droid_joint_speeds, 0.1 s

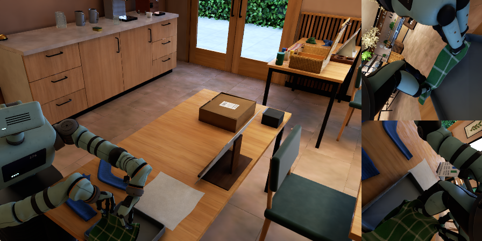R joints 112 26 -52 64 115 -89 -13, 646 98 113, 22 -3 -98, -9 99 -5, 0, tips 12 29 104, 18 40 105, 3 40 106. L joints 98 36 -23 55 108 -101 -22, 750 111 113, 22 -3 -98, -18 98 -7, 0, tips 14 -27 104, 18 -39 104, 3 -38 105. Torso joints 54. Base. Camera 1352 -306 968, -57 65 -50, 74 67 2

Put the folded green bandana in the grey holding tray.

[0.02, -0.22, -0.07, -0.21, -0.10, 0.04, -0.04, 1.00, 0.000, 0.000, 0.000, 0.000, 0.000, 0.000, 0.000, 0.000, 0.000, -0.24, 0.10, 0.10, 0.13, 0.05, 0.05, -0.12, 1.00, 0.000, 0.000, 0.000, 0.000, 0.000, 0.000, 0.000, 0.000, 0.000, 0.000, 0.000, 0.000, 0.00]
